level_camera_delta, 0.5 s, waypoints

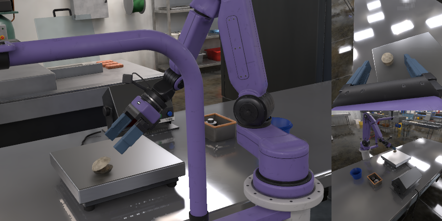R -146 370 1024, -73 64 -25, -33 0 94, 94. Camera 521, -2 28 96, 100 6 0

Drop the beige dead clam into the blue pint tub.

R469542489
